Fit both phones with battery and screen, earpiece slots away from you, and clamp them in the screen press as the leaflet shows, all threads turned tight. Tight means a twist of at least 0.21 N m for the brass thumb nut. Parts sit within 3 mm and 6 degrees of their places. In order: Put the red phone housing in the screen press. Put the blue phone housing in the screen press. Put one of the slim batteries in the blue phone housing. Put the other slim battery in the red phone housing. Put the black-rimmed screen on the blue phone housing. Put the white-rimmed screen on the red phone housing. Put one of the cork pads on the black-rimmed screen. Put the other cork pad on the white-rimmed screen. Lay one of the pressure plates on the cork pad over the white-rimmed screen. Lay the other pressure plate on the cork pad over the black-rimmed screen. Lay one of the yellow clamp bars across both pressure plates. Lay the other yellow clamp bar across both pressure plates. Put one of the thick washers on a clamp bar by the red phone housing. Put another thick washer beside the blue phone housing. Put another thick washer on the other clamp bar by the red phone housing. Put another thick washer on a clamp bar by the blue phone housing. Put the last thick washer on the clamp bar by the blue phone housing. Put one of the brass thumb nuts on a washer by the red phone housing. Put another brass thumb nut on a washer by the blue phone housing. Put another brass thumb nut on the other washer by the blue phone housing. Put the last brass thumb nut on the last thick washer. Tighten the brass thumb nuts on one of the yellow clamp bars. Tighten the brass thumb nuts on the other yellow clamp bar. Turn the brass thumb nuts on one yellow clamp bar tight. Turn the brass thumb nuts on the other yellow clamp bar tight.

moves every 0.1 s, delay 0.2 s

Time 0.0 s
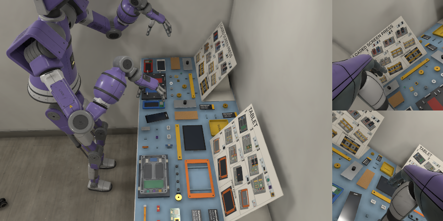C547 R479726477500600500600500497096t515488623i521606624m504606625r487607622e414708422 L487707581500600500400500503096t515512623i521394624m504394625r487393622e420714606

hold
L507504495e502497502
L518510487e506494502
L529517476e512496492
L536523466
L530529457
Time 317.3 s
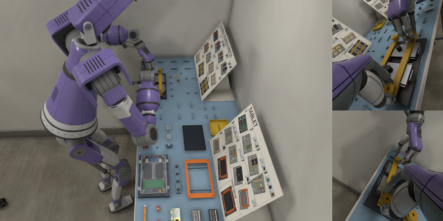C547 R471767528500600501500499600020t515534622i523569625m505568625r490540563e474744434 L469767578501600500423501564020t515469624i524434627m506435626r490460565e379719591

R500500499499502500500r500500497 L499500501500501501500t503476491m499515494
R499500499499508500500t504528487 L499500501500507501500t503477491m500514494r500500497
R499500499500514500500t504529487r500501497 L499500501501514500500r500499497
R498500499500517500500 L499500502501518500500t503478492m501513495
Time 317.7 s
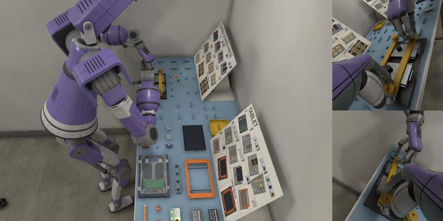C547 R471767528500600501502499600019t515533623i525567625m507567625r490540560e473745434 L469767578500600499424501565018t515469624i525435626m505435626r490460561e380719591

R498500499500518500500 L500500502500519500500t502479492r500499497
R498500499499519500500t507529487r500501498 L500500502500519501500t500479492
R498500499499519500500 L499500502501519501500t498479492m500511495r500499498
R498500500500519500500 L499500501501519500500
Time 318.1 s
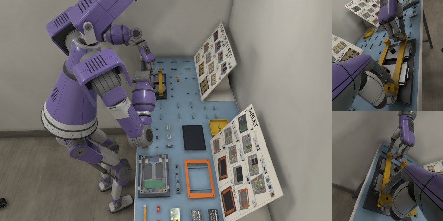C547 R471767528500600501525499597018t511533623i525566625m507566625r490541558e466748435 L469767578501600499442501581018t519469624i525434627m506437625r490458557e386719592

R499500500500519500500t511529487r500501499 L499500501500519500500t495480492m500510496r500499499
R499500500500519500500 L499500501500519501500
R499500500499518500500 L499500502501518501500t493478492
R499500499499513500500t513530486i496485494 L499500502501513500500
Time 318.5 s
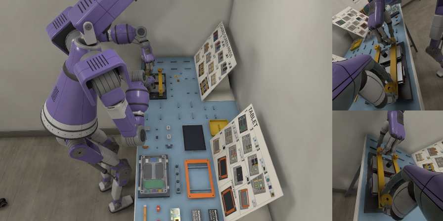C547 R470767528500600501548499588018t510533623i525565625m507567626r490543556e458751438 L470767578501600499464501593018t521469624i524434627m506437625r490457556e393720592

Lt493477491i497520494m500510496
Rt516529487i496486495
Rm498479490 Lt491478491
R501500499t513523491i497489496m498483493 L498500501t495484494i498516495m500508497
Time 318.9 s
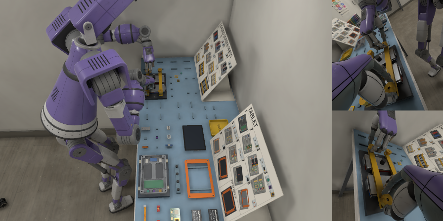C547 R470767528500600501560499580017t508534622i525564625m508568626r490543555e454751440 L470767578501600499477501597018t520468624i524433627m506437625r490457556e396719592

R503500501t504508498i499496499m499494498 L499500498t498494499i499505499m500503499
R505500502t499500500i500501500m500501500 L499500496t501500500i500499500m500499500
R505500502t499500500 L499500496t501501500i500498500
Rt500500499i500502500m500503500 L499500497500498501500t500498499i500499500
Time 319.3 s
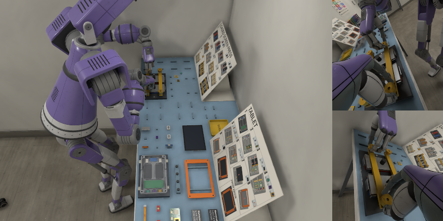C547 R470767528500600500559500580019t508531623i525564625m507567626r490543555e455751441 L470767578501600500477500597020t520470624i524433627m505438625r490457556e396720592

Rt500501499i500503500m500504500 L500501498500483501500t500498499i500499500
Rt501496499i500506500m500506500r500499502 L500501499500466500500t500500499i500496500m500496500
Rt505492501i499508501m500505500r500499505 L499500499500455500500t498506500i499492499m500491500r500502504
Rt507491501i499505501m499503500r500498507 L500499499500457499500t497508500i499494499m501492500r500501505
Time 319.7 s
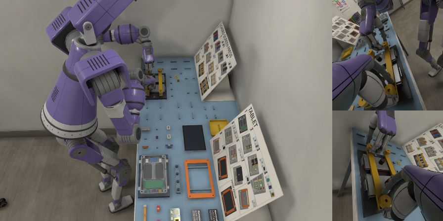C547 R471767529500600500560500580027t508527623i525567625m507571626r490543555e455751441 L470767577500600500462500593024t520473624i524432627m505436625r490457556e390720592

Rt505494501r500498506 L501499499499472499500t496507500i499498499r500500506
Rt502498501m499500500r500499505 Lt497502500r500501506
Rt501501501 Li500501500
Rr500500502 Lt499498500i500501500r500501503
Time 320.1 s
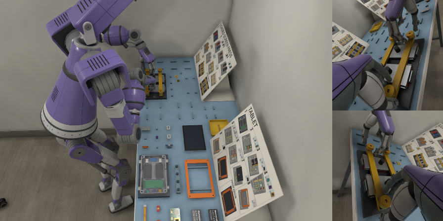C547 R471767529500600500560500580040t514519624i524574626m507575626r490540563e455751441 L470767576500600500423500564039t516481624i523426626m506428626r490458561e380720591

L499500501t500497500i500503500m500503500r500500502
Rm500499500r500500501 L497500503501500500500t500492500i500509500m500509500r500500501
L496500505t500488500i500513500m500512500
L497500504i500506500m500506500
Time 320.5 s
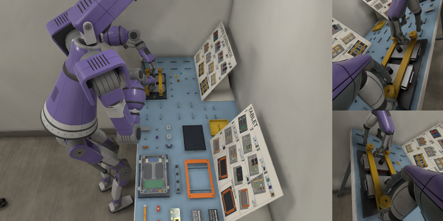C547 R471767529500600500560500580039t515520625i524574626m506575626r490540565e455751441 L470767577500600500423500564035t515478624i523428626m506429626r490459566e380719591

Lt500496500i500501499m500501499
Lt500495498i499508498m500507497
Lt501482493i498516495m499514494r500500498
Lt503471487i497522493m499520491r500500497
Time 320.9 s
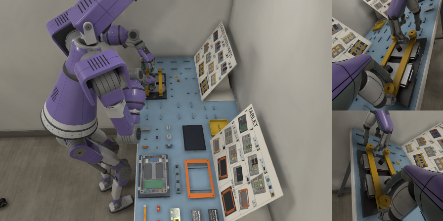C547 R472767529500600500560500580038t515520625i524574626m506574626r490540566e455751441 L469767578500600500423500564020t515469624i524434626m506434626r490460565e379719591

Lt504467485i496524491m499521490r500500497
Lr500500497
Lt503468485r500500497
L499500502500501501500t503469486i497523492m499520491
L499500502500507501500t503470487i497522492m499519492r500499497
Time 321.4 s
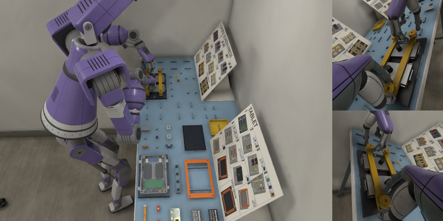C547 R472767529500600500560500580038t515520625i524574626m506574626r490540566e455751441 L469767578500600500423500564019t516468624i524434626m507435626r490459561e379719591

L499500502501514500500t502472488
L499500502501518500500t501473489i496520493m499517493r500499497
L499500502500519501500t499475489m499516493
L499500502500520501500t498476491i497520494m499514494r500499498
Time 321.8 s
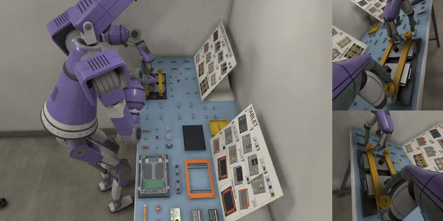C547 R472767529500600500560500580038t515520625i524574626m506574626r490540566e455751441 L469767578501600500433500575019t519469624i524434626m507436626r490458558e383719592

L498500501500519501500t497477491i497520494
L498501501500519501500i497520493m500512495r500499499
L498501501500520501500t498479492m500511495
L498500501501520501500
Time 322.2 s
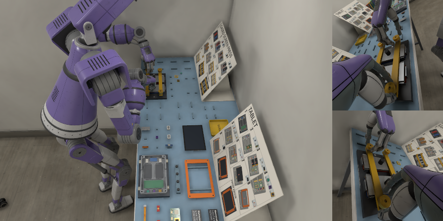C547 R472767529500600500560500580038t515520625i524574626m506574626r490540566e455751441 L470767578500600500455500589018t518468624i524432627m506438625r490457556e390720592

L498500501501518501500
L498500502500512500500t496477491i497521493
Lt495476490m500511495
Lt494475490i497522492m500512495
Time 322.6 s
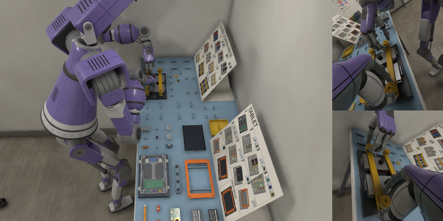C547 R472767529500600500560500580038t515520625i524574626m506574626r490540566e455751441 L470767578500600500476500597018t520468624i524433626m505438625r490457556e396720592

L498500502501501501500
Lt494474489i497523492
L498500501t496481493i498517495m501509496
L498500499t498493498i499506499m500503499
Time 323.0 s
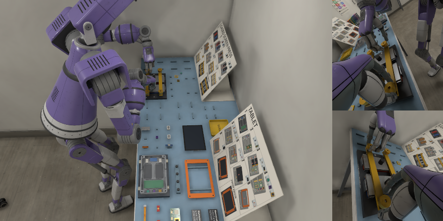C547 R472767529500600500560500580038t515520625i524574626m506574626r490540566e455751441 L470767578500600500476500597018t519468624i524433626m505438625r490457556e396719592

L498500496t500501500i500499500m500499500
Li500499500m500498500
L498501497500498500500m501500500
L499501498500483500500i500499500m500500499
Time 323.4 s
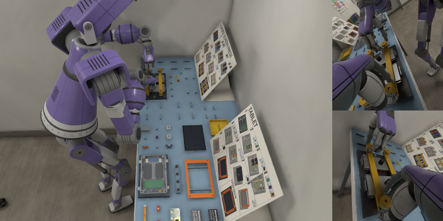C547 R471767529500600500560500580038t515520625i524574626m506574626r490540566e455751442 L470767577500600501476499597022t520471624i524432626m505436625r490457556e396720592

L500501499500466500500t500501500i500496500m500497500
L499500499500456500500t498507500i500494500m500490500r500502504
L500499499500457499500t497509500i500495499m501490500r500503506
L501499499500471499500t496507500i500498499m501494500r500503507
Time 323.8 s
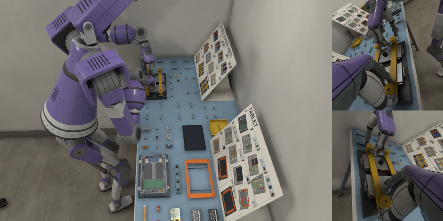C547 R471767529500600500560500580038t515520625i524574626m506574626r490540566e455751441 L469767577499600501442499581029t519474624i524428626m505432625r490458557e386720592

Lt498502500i500500499m501499500r500501506
Lt499499500
L500500500i500501500
L499500500t499497500i500503500m500503500r500500501
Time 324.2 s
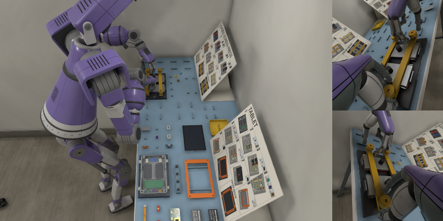C547 R472767529500600500560500580038t515520625i524574626m506574626r490540566e455751441 L470767577500600501423499564038t516480624i524427625m506427625r490460565e380720591

L497500502499500499500t500492500i500508500m500508500
L496500504t500489500i500512500m500512500
Lt500498500i499501500m500501500
Lt501488496i499506498m500506497r500499499
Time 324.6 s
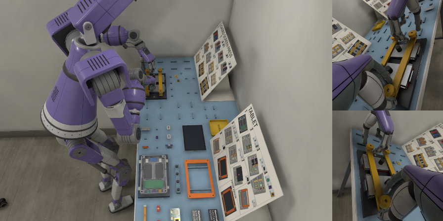C547 R471767529500600500560500580038t515520625i524574626m506574626r490540566e455751441 L469767577501600500423501564025t515473624i524433626m506433626r490460566e379719591

Lt502476491i498512496m499512494r500500497
Lt504468486i498518494m499518492
Li497518494r500500497
Lt503469486i497520493m500518492r500500497
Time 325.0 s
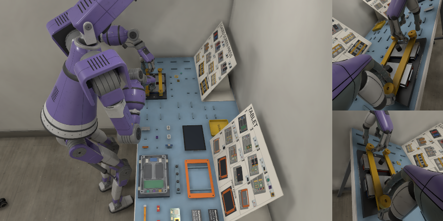C547 R472767529500600500560500580038t515520625i524574626m506574626r490540566e455751441 L469767578501600500423501564019t516468623i524433625m506434625r490460563e379719591

hold
Lr500499497
L499500501500501501500r500499497
L499500501500507500500
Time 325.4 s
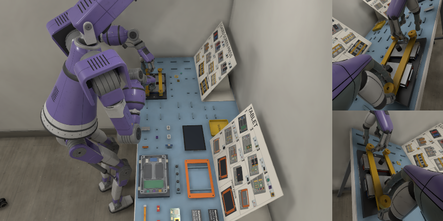C547 R472767529500600500560500580038t515520625i524574626m506574626r490540566e455751441 L469767578501600500423501564018t516468623i525434625m506434625r490460560e379719591

L500500501500514500500r500499498
L500500501500518500500
L500500501500519501500
L500500501500519500500t499469486m500516493r500499499
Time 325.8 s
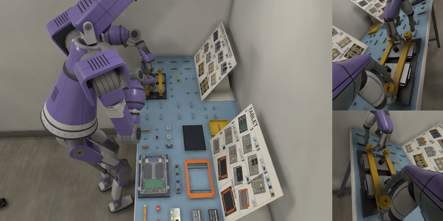C547 R472767529500600500560500580038t515520625i524574626m506574626r490540566e455751441 L469767578501600500434501575018t519468623i525433625m506435625r490458557e383719592

L499500501500519500500
L499500501500519500500
L500500501500519501500t495470486
L500500501500519501500
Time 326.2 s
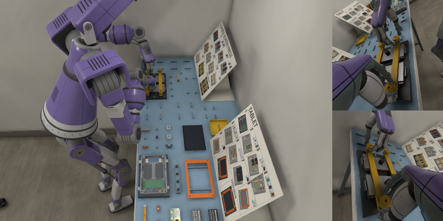C547 R472767529500600500560500580038t515520625i524574626m506574626r490540566e455751441 L469767578501600499455501589018t521467623i525434625m506435625r490457556e389720592

L499500501501518500500
L499500501501513500500
Lt494470486i496521492m499514494
hold
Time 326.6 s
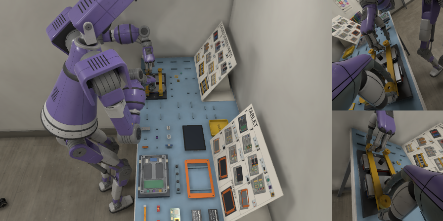C547 R472767529500600500560500580038t515520625i524574626m506574626r490540566e455751441 L470767578501600500476501597017t521467623i525433625m506437624r490457556e396720592

hold
L499500498t495477491i497517495m500510496
L499500495t498492498i499506499m501503499
L499500495t500501500i500499500m501499500
Li501498500m501498500
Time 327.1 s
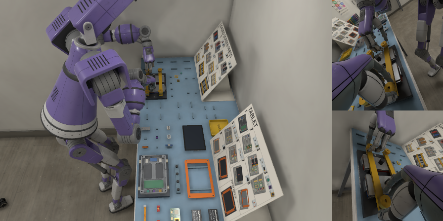C547 R472767529500600500560500580038t515520625i524574626m506574626r490540566e455751442 L470767578500600500477500597017t521468623i524433625m504438624r490457556e396720592

Lt500500499i501497500m500497500
Lt500500499i500496500m500497500
Lt499504500i500494500m500494500r500501501
Lt496508500i499494500m500492500r500501505
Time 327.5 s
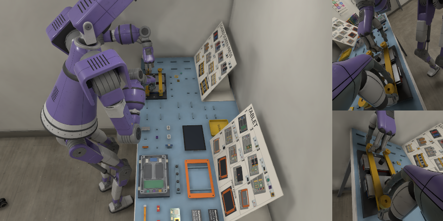C547 R471767529500600500560500580038t515520625i524574626m506574626r490540566e455751441 L469767577500600500477500597024t521472624i525431625m505435624r490457556e396720592

Lt494509501i499498500m501494501r500502506
Lt495505501r500502506
Lr500501505
Lt499499500m500499500
